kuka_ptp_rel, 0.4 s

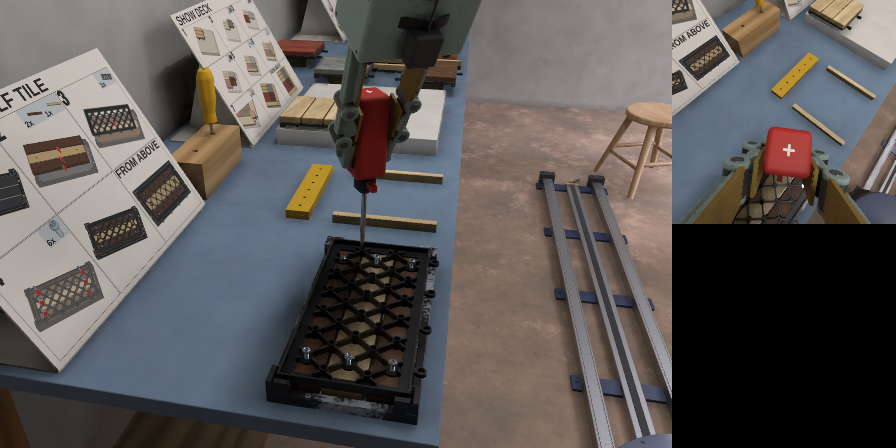R joints -19 37 128 -73 26 146, 675 79 165, 25 -35 -90, -84 -54 -2, 41. Torso joints 228. Camera 563 777 452, 18 -85 -50, -98 -21 -1

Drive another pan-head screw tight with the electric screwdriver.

PTP_REL {A1 -0.51, A2 -0.17, A3 1.13, A4 -0.13, A5 0.57, A6 2.88}
GRIP(31.8)
